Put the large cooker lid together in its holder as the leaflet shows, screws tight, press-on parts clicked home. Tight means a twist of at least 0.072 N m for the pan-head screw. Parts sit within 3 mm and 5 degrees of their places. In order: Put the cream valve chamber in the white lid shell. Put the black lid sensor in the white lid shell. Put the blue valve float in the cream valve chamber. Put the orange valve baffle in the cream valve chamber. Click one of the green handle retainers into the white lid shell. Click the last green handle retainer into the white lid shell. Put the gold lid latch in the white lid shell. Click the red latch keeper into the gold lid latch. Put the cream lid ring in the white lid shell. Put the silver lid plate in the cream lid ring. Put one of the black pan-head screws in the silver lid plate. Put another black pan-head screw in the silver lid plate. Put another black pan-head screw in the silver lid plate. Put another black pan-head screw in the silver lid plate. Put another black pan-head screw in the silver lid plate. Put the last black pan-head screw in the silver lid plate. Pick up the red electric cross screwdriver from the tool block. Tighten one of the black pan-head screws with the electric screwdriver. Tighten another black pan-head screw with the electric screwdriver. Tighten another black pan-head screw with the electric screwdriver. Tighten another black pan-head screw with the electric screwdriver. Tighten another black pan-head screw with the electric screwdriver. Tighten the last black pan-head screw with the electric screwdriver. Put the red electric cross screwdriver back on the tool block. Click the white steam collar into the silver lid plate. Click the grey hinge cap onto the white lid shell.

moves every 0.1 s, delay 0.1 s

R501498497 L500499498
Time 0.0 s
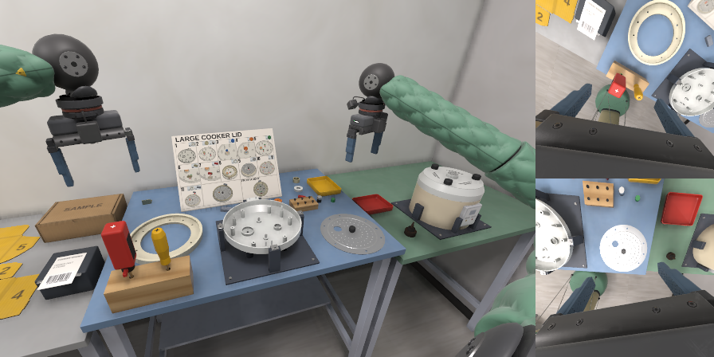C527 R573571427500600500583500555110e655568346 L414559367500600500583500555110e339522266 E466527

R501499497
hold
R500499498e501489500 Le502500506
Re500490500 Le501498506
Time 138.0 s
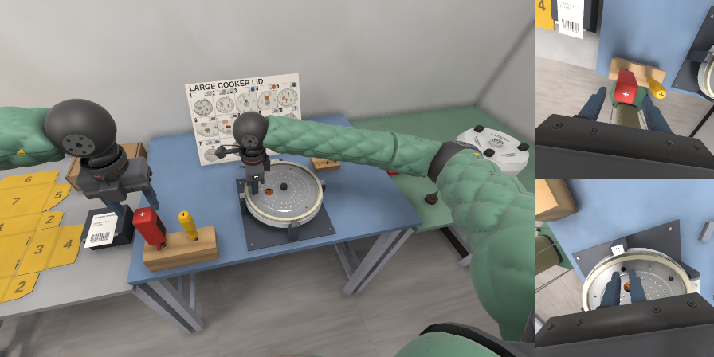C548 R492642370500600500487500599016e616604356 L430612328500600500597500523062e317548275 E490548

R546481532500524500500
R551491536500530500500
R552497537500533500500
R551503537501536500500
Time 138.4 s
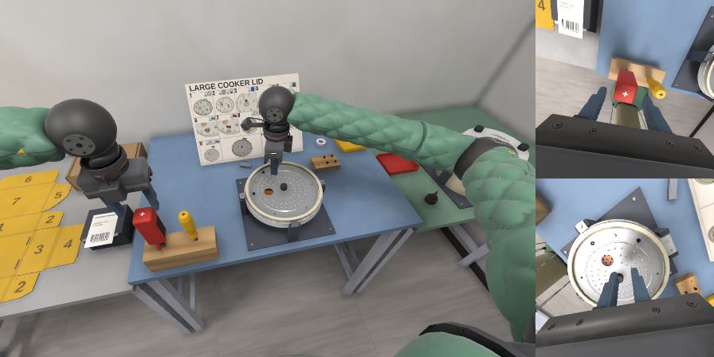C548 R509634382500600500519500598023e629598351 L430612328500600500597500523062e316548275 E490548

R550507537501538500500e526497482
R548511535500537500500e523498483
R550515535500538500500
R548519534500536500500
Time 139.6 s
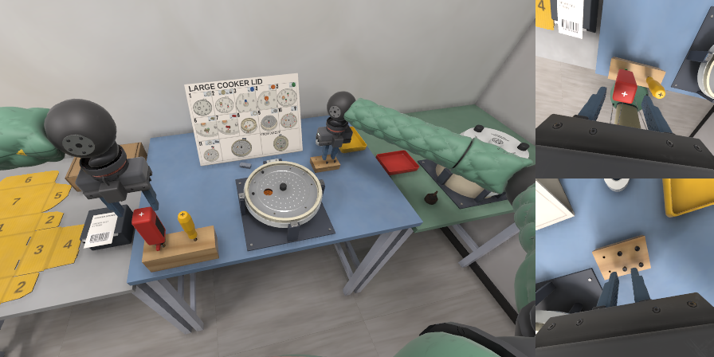C548 R557659419500600500599500515023e650601332 L430612328500600500597500523062e316548275 E490548

R499500498
hold
hold
hold
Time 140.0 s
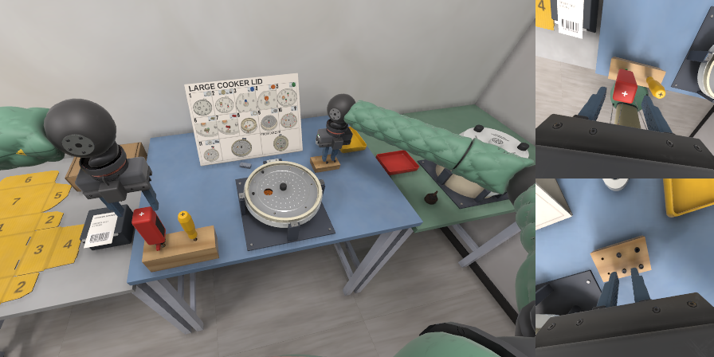C548 R558660419500600500599500515023e650601332 L430612328500600500597500523062e316548275 E490548

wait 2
R498498499
hold
R499498499
hold
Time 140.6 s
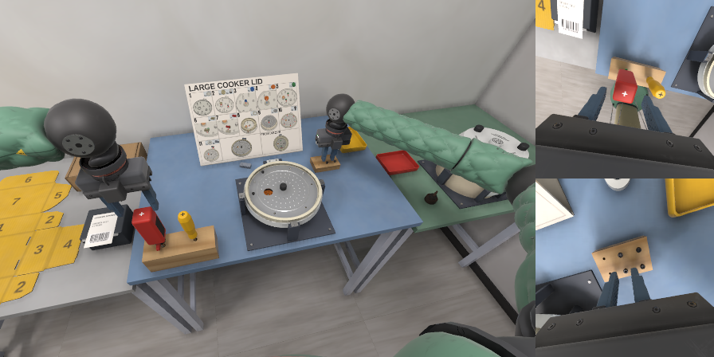C548 R557660419500600500599500516023e650601332 L430612328500600500597500523062e316548275 E490548

hold
R500503499
R500507499
R500508498
R500506499
R500504499
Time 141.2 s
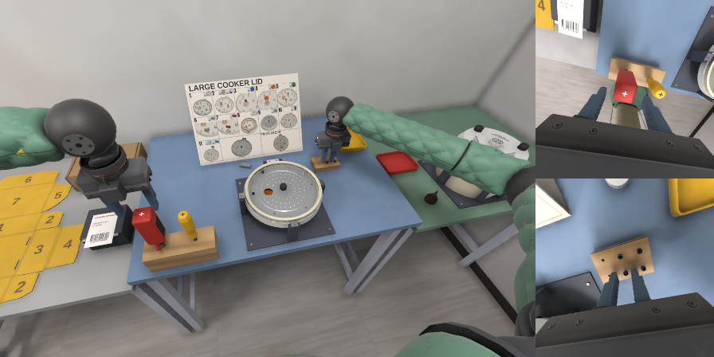C548 R557663419500600500599500515023e649602332 L430612328500600500597500523062e316548275 E490548

R500501499
hold
R500499499500500500477
hold
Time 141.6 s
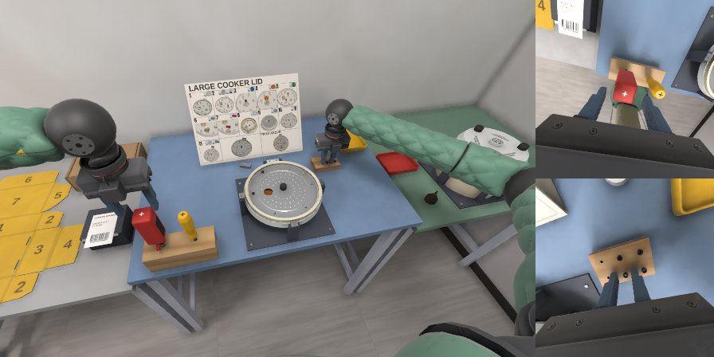C548 R557664419500600500599500515023e649603332 L430612328500600500597500523062e316548275 E490548

hold
hold
hold
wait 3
R500488499
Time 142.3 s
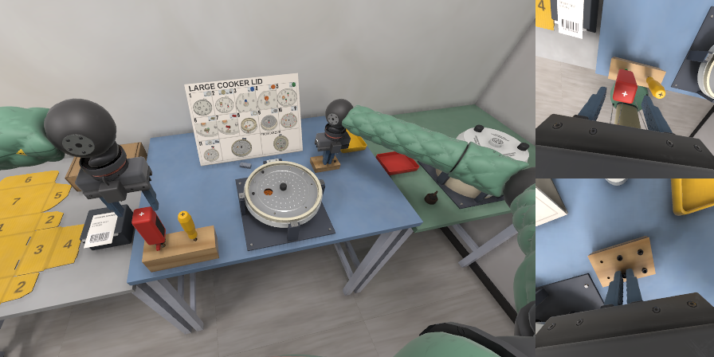C548 R557664419500600500599500515008e649603332 L430612328500600500597500523062e316548275 E490548

R499476497
R493465490500502500500
R485461479500504500500
R476461468500506500500
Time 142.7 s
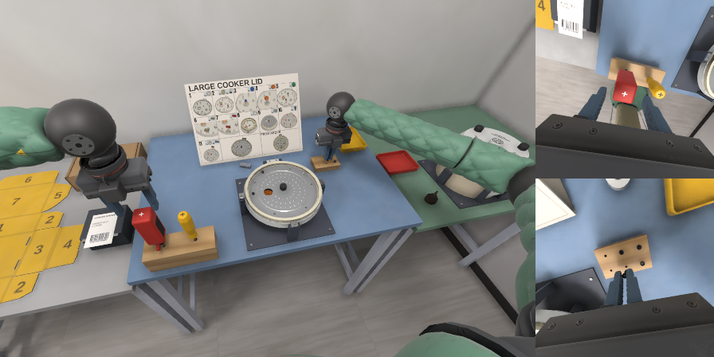C548 R556656418499600500599500514008e650600332 L430612328500600500597500523062e316548275 E490548

R470463460500508500500
R466470455499510500500e492500508
R465474454499511500500
R464477453499511500500
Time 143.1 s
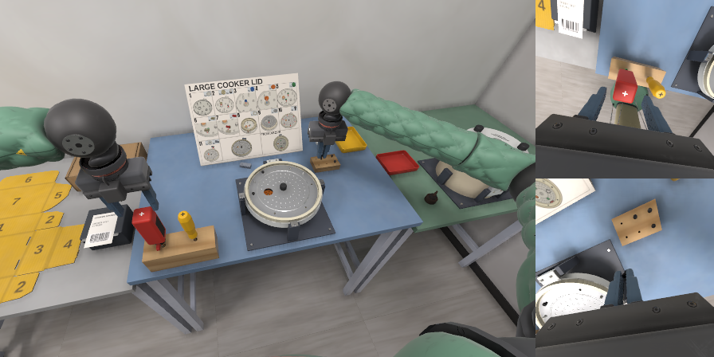C548 R544641403500600501600500503008e650599333 L430612328500600500597500523062e316548275 E490548

R464479451499512500500
R463482450500513500500
R463484450500513500500e481498518
R462488449499512500500e479489523
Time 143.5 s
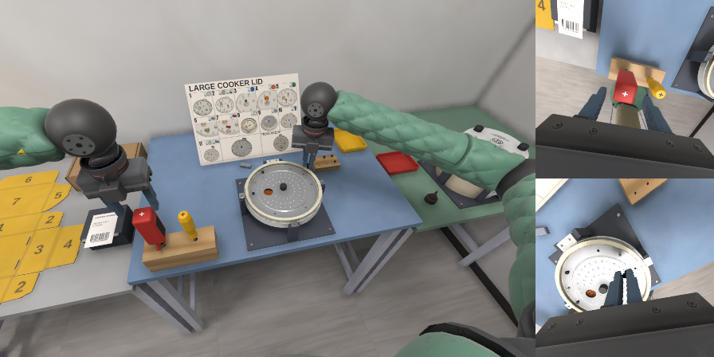C548 R529633383500600501599500486008e645602337 L430612328500600500597500523062e316548275 E490548

R462492449499511500500e478488524
R463502450499510501500e473501520
R465511453500508501500e474501519
R474521464500506500500e479505513
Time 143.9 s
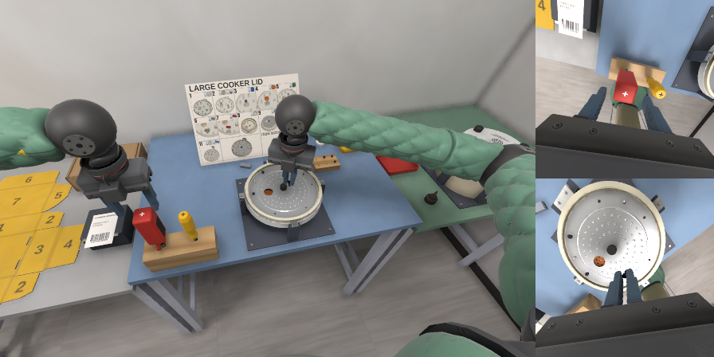C548 R514630362500600501595500469008e636598346 L430612328500600500597500523062e316548275 E490548

R484525477500504500500e486510505
R494521489
R499513496
R501505499
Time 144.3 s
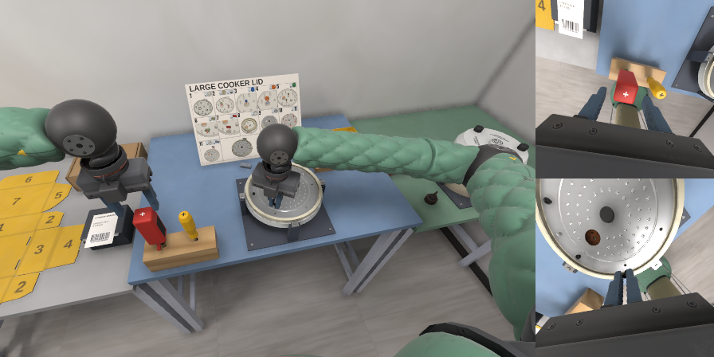C548 R506640351500600501593500463008e630602349 L430612328500600500597500523062e317548275 E490548

hold
R501499499
hold
hold
hold
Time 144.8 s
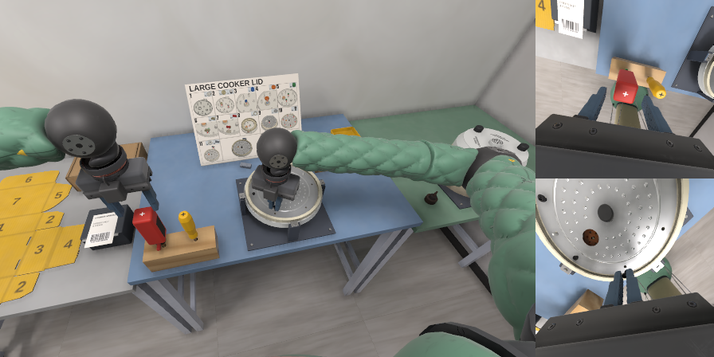C548 R506642351500600501593500464008e630603348 L430612328500600500597500523062e316548275 E490548

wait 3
R502499499
hold
R502499499
hold
hold
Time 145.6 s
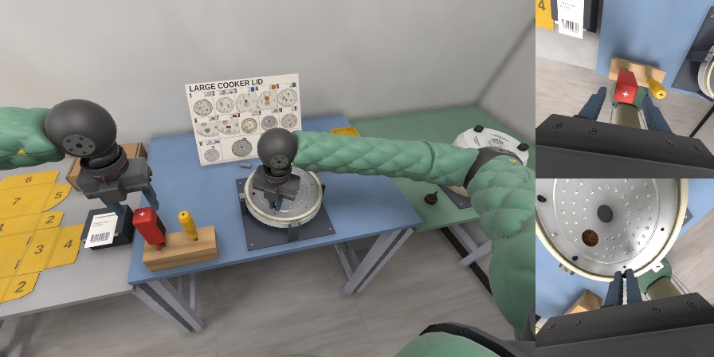C548 R506642351500600501593500464008e631602348 L430612328500600500597500523062e316548275 E490548

hold
R501499500
R500500501
R500502500
R501504499
R501504499
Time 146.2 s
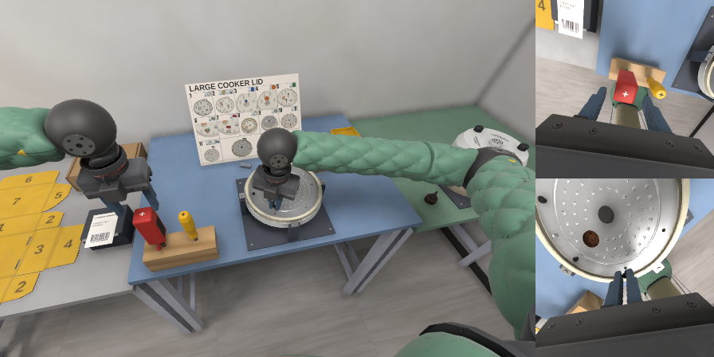C548 R506642352500600501593500464008e630603348 L430612328500600500597500523062e316548275 E490548

R501504499
R501504499
R501504499
R501504499
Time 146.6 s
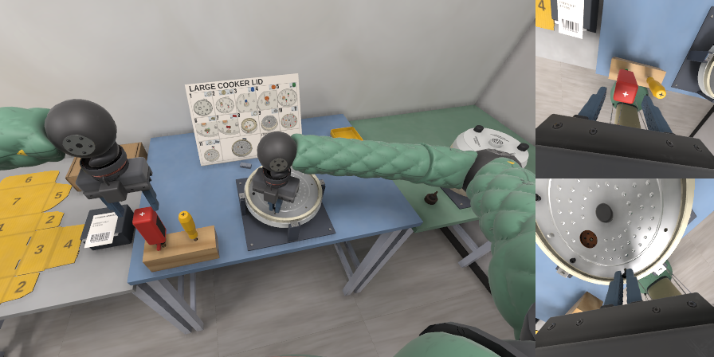C548 R506645351500600501593500464008e631604347 L430612328500600500597500523062e316548275 E490548

R501505499
R501505499
R501505499
R501504499
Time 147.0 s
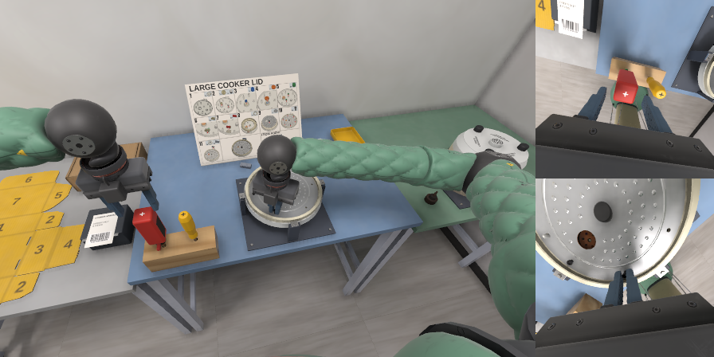C548 R506647351500600501593500464008e631605347 L430612328500600500597500523062e316548275 E490548

R501504499
R501505499
R502499499500500500500
hold
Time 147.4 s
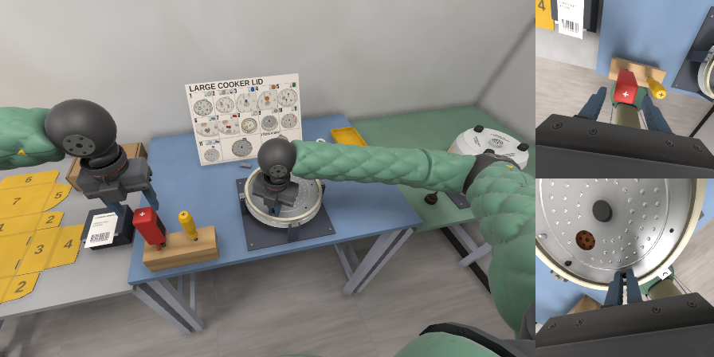C548 R506648351500600501593501464008e631606346 L430612328500600500597500523062e316548275 E490548

hold
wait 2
R500499499500500500510
R500499499500500500508
hold
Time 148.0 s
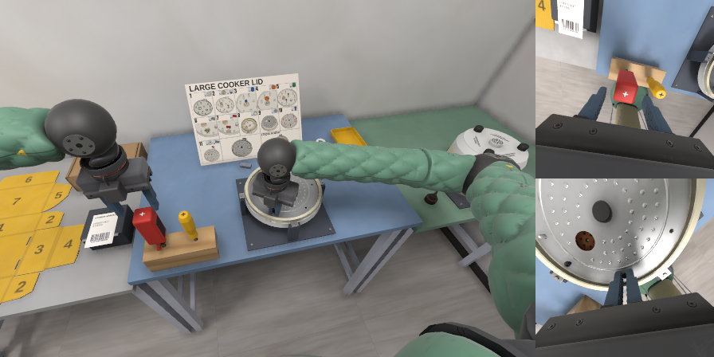C548 R506649351500600501593500464009e631606346 L430612328500600500597500523062e316548275 E490548

hold
R502498499
R502493499
R501485499
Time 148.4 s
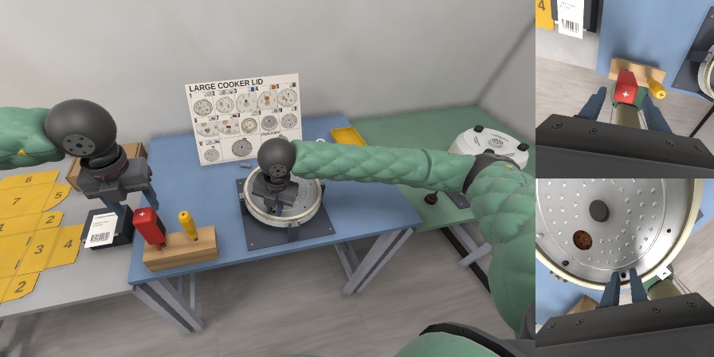C548 R506648351500600501593500464017e631606346 L430612328500600500597500523062e316548275 E490548

R506475507500499500500
R514467518500498500507
R524469534500495500500
R532478546500493500500
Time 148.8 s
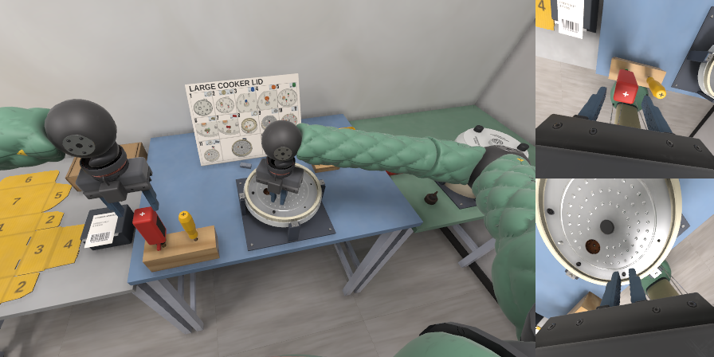C548 R509638357500600501594500466016e633601347 L430612328500600500597500523062e316548275 E490548

R536488552500491500500
R538495554500489500500e522480491
R538501555500488500500
R537505554500488500500
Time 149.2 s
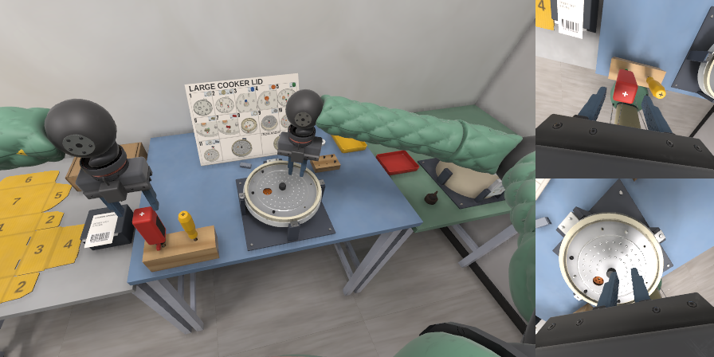C548 R524634379500600500598500480023e643591343 L430612328500600500597500523062e316548275 E490548

R536510553500488500500
R536513554501487500500
R536517552501488500500
R534520551501489499500e498499502
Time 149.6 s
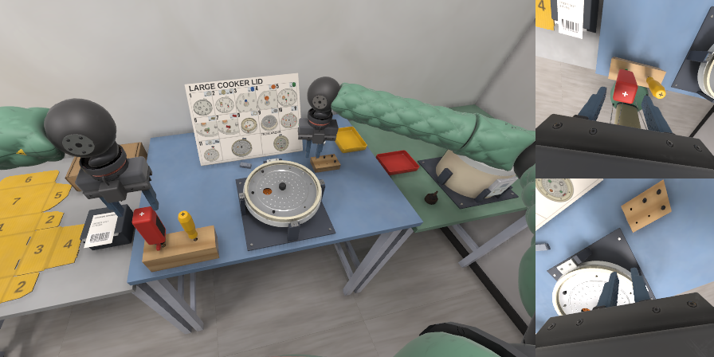C548 R539638402499600500600501498023e649587340 L430612328500600500597500523062e316548275 E490548

R533526549500489499500e493503505
R531530546500490500500e491506506
R524534536501493500500e489510506
R515533522501496499500
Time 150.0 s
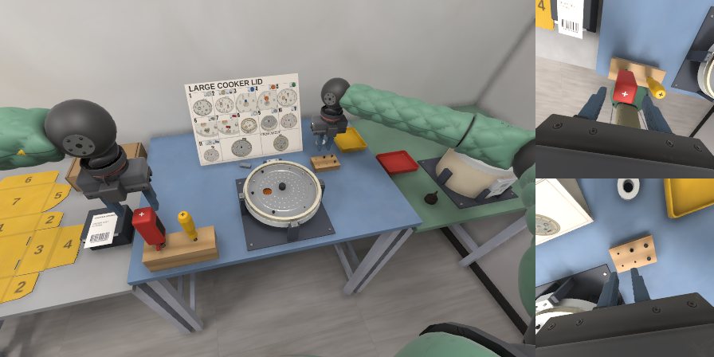C548 R553650423499600499599501512023e649588340 L430612328500600500597500523062e316548275 E490548

R507527510501498499500
R501515502
R499504499
hold
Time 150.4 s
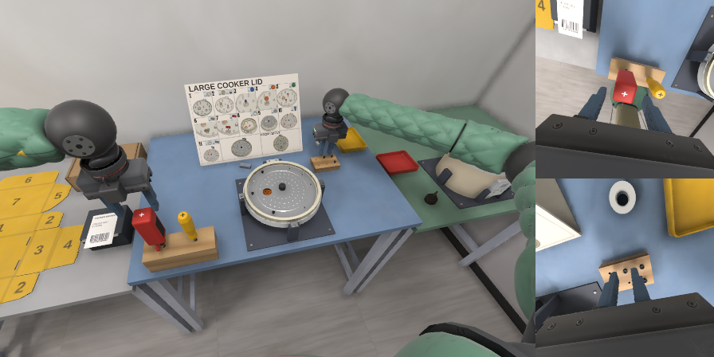C548 R556660427500600500599500515023e647591340 L430612328500600500597500523062e316548274 E490548

hold
hold
hold
hold
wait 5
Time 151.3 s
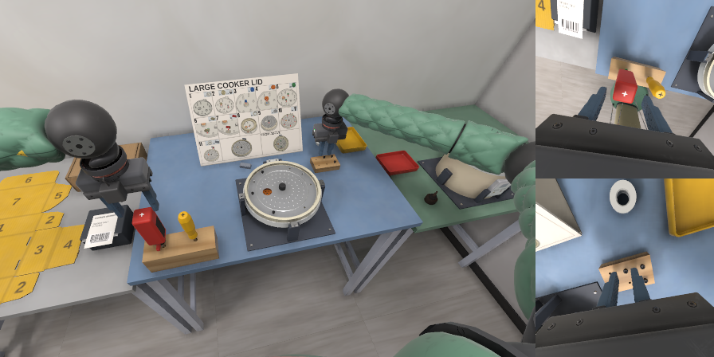C548 R555660427500600500599500515023e647591340 L430612328500600500597500523062e316548275 E490548

R499498499
hold
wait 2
R500503499
R501508499
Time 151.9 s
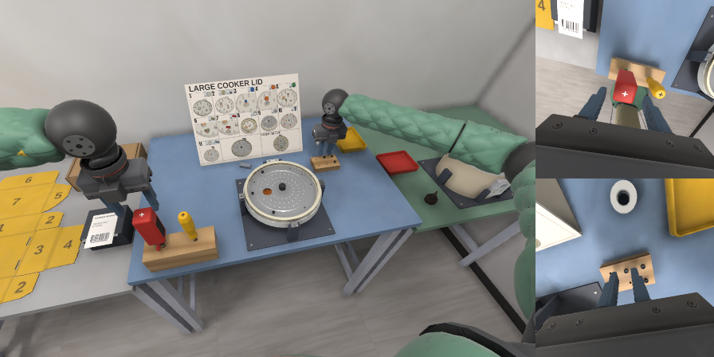C548 R555660427500600500599500515023e647591340 L430612328500600500597500523062e316548275 E490548

R501509498
R501507498
R501504499
R500502499
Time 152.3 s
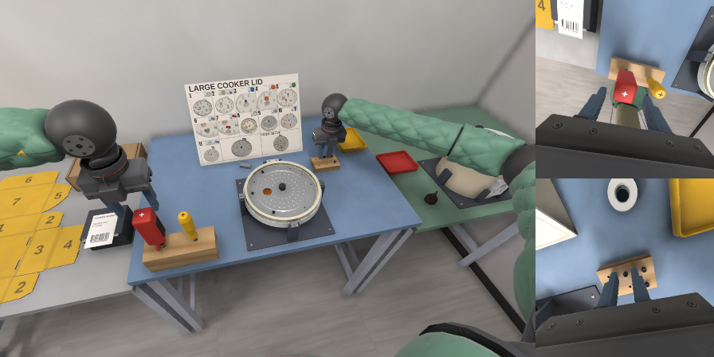C548 R556664427500600500599500515023e646593340 L430612328500600500597500523062e316548275 E490548

R500499499
R500499499500500500477
hold
hold
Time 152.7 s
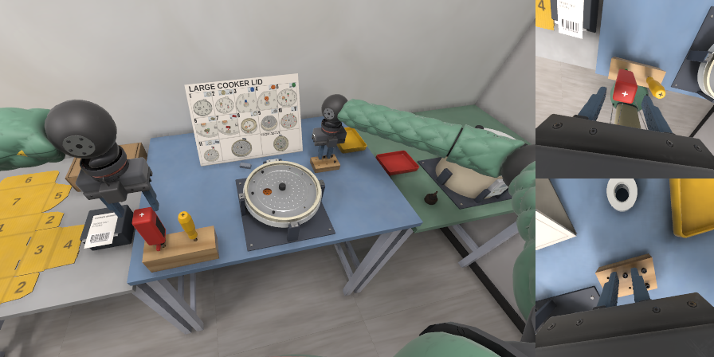C548 R556665427500600500599500515023e646593339 L430612328500600500597500523062e316548275 E490548

R500498499
hold
hold
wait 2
R500488499
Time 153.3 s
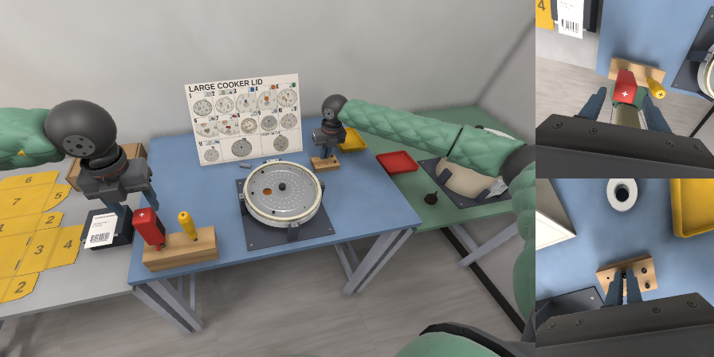C548 R556665427500600500599500515008e646593339 L430612328500600500597500523062e316548275 E490548

R499477497
R495465488500498500500
R491458475500496500500e507485500
R486458461500493500500
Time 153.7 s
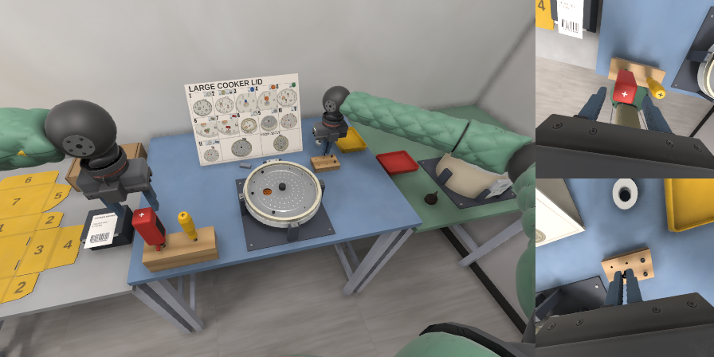C548 R554655424500600500599500517008e648591339 L430612328500600500597500523062e316548274 E490548

R482465451500490500500
R479472445499488500500
R479475443499486500500
R478478442499485500500
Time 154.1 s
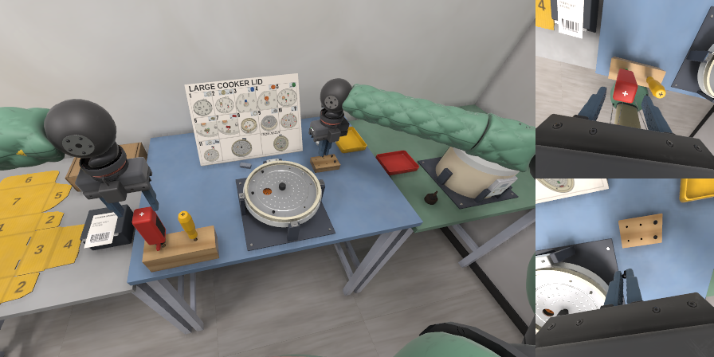C548 R547640404500600501595500531008e653585336 L430612328500600500597500523062e316548275 E490548

R479481443499486500500e501497500
R477483440499486500500e499498502
R477487440499487500500e497500504
R477495440499488500500
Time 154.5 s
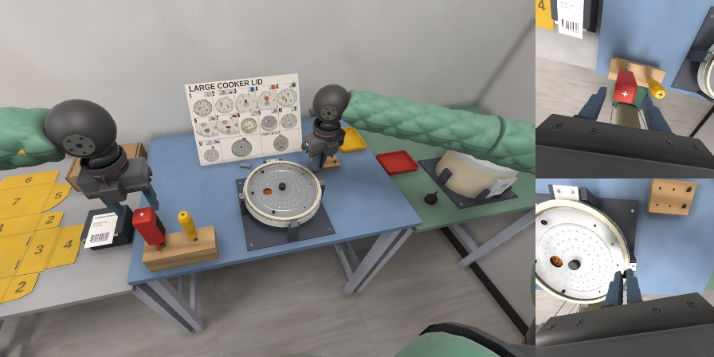C548 R538633379500600501586499550008e656583335 L430612328500600500597500523062e316548275 E490548

R478503442499489500500
R483515454499492500500
R489523470500495501500
R495521485
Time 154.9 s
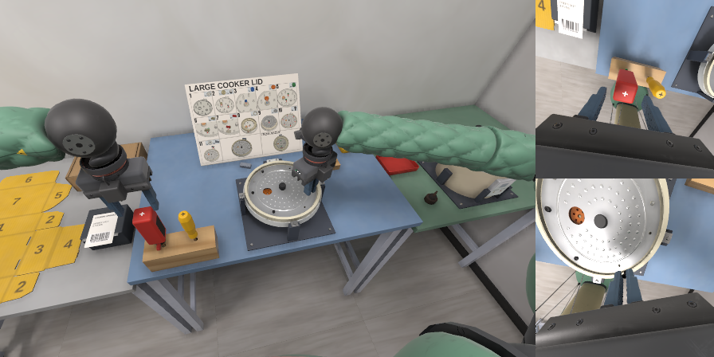C548 R530636359501600500579499561008e654586336 L430612328500600500597500523062e316548275 E490548

R499513494
R501505499
hold
R500499499
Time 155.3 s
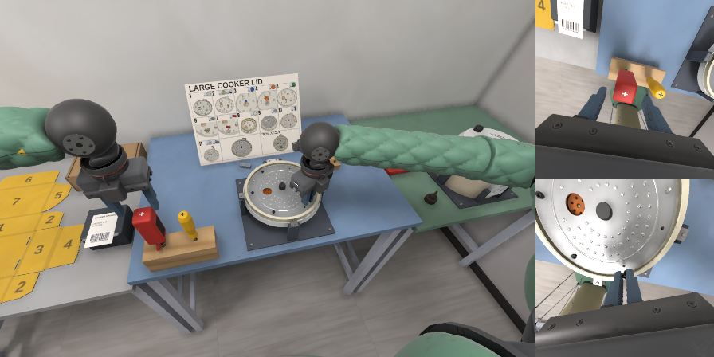C548 R529642356500600500578500563008e653590335 L430612328500600500597500523062e316548275 E490548

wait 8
R499499499
R498499500
R498501500
R499503500
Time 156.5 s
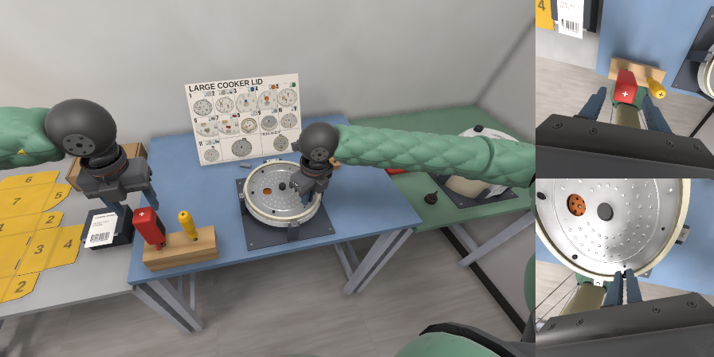C548 R528642357500600500578500562008e653590335 L430612328500600500597500523062e316548275 E490548

R500504499
R500504499
R500504499
R500505499
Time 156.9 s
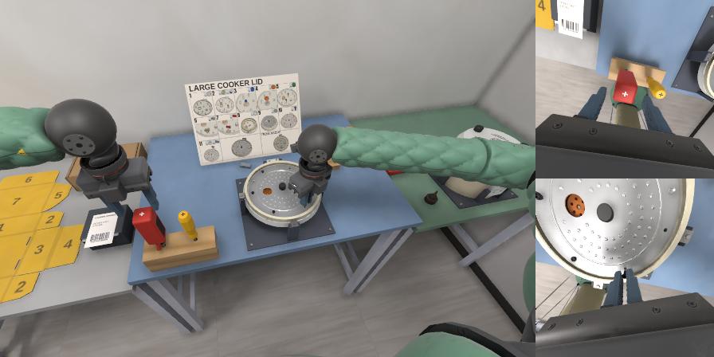C548 R528644357500600500578500563008e652591335 L430612328500600500597500523062e316548275 E490548

R501505499
R501505499
R500504499
R500504499
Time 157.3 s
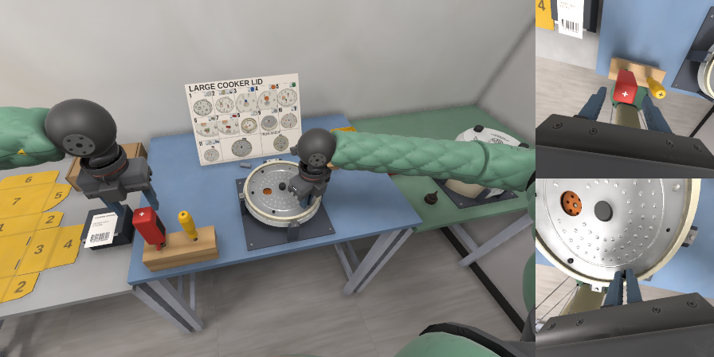C548 R528646357500600500578500563008e652592335 L430612328500600500597500523062e316548275 E490548

R500505499
R501505499
R501503499
hold
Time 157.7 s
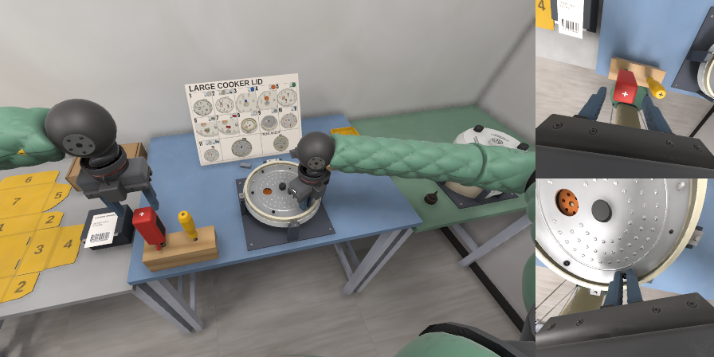C548 R528649357499600500578500563008e652593334 L430612328500600500597500523062e316548275 E490548

R500500499
hold
hold
R500499499
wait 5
R500499499500500500510
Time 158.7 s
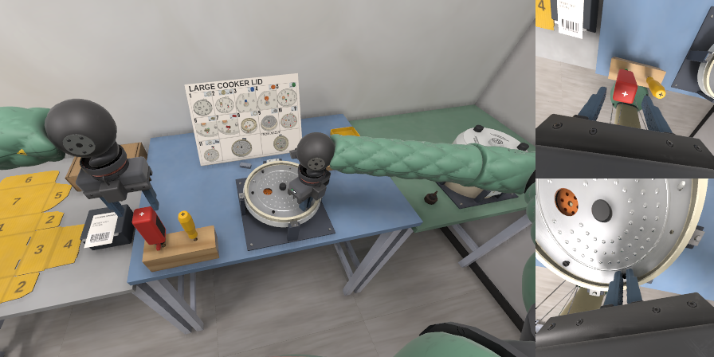C548 R528649357500600500578500563008e652593334 L430612328500600500597500523062e316548275 E490548

R500499499500500500508
hold
hold
R500494499
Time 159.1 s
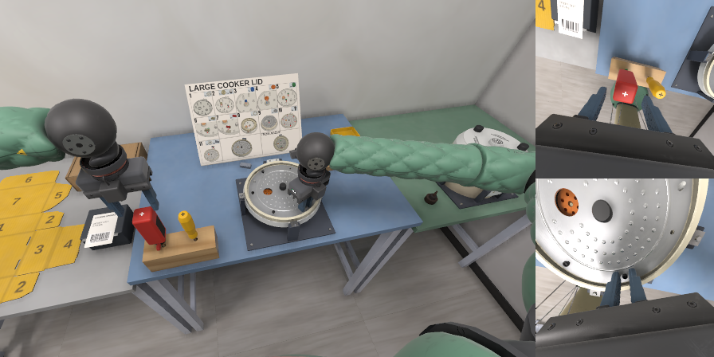C548 R528649357500600500578500563016e652593334 L430612328500600500597500523062e316548275 E490548

R501485499
R504476505
R510468516
R518470530500500500507
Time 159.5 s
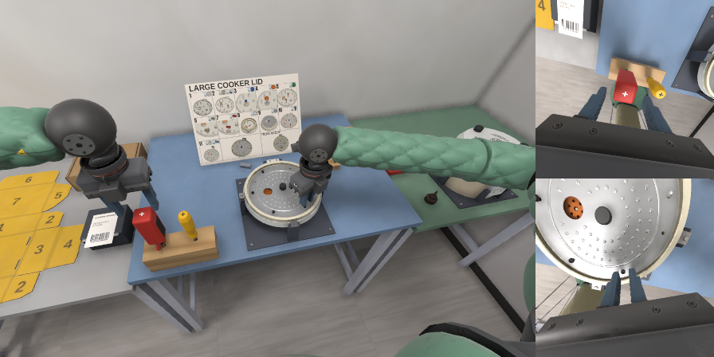C548 R529642358500600500578500562016e653591335 L430612328500600500597500523062e316548275 E490548

R526478544
R531489551
R533497555
R533505554e504493498
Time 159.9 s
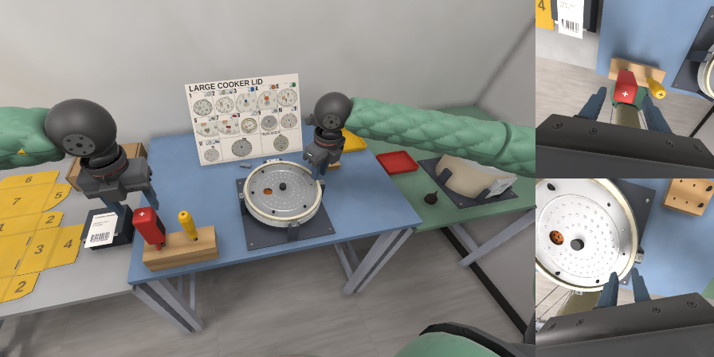C548 R540634378499600500578500563023e657584333 L430612328500600500597500523062e316548275 E490548

R533510554
R531515553
R531520552
R529525550
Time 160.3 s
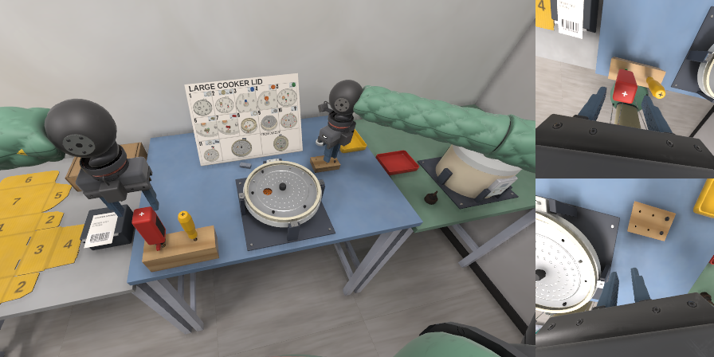C548 R553640401499600499578501563023e659582331 L430612328500600500597500523062e316548275 E490548

R527531546
R522535537e487511510
R514535524
R507527512
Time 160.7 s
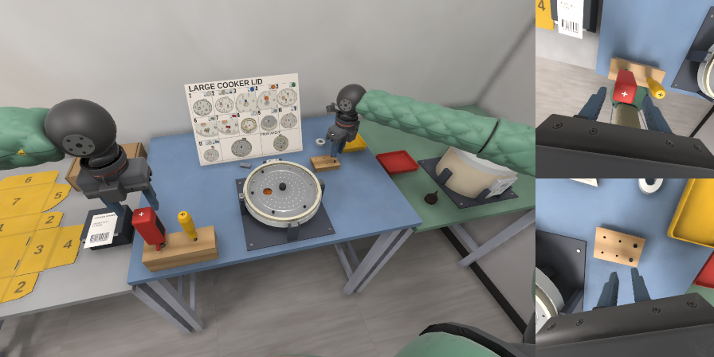C548 R564653419499600499578501562023e657585332 L430612328500600500597500523062e316548275 E490548

R502517503
R500506500
R499501498
hold
